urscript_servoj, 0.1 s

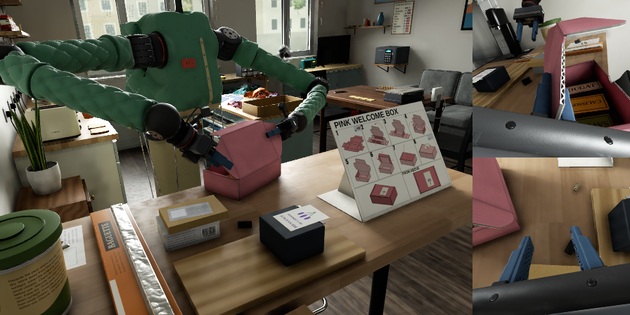R joints 98 71 -114 104 131 -45 101, 752 -376 184, 19 69 -70, 98 -10 17, 50. L joints 49 47 -77 118 -18 15 -134, 619 -45 159, 12 -99 0, -87 -11 -49, 2. Torso joints 840. Base. Camera 1420 -914 526, -70 62 -36, 68 73 -5
servoj([1.7109, 1.2374, -1.9902, 1.8107, 2.2908, -0.7774, 1.7564]) # right
rq_move(139) # right
servoj([0.8597, 0.8242, -1.3519, 2.0558, -0.3220, 0.2598, -2.3371]) # left
rq_move(250) # left
set_torso([0.840])
set_base([0.000, 0.000, 0.0000])

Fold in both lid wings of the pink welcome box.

servoj([1.7118, 1.2390, -1.9902, 1.8128, 2.2901, -0.7772, 1.7569]) # right
servoj([0.9341, 0.8042, -1.3808, 1.9667, -0.2722, 0.3683, -2.2221]) # left
rq_move(255) # left
set_base([0.000, 0.000, 0.0002])
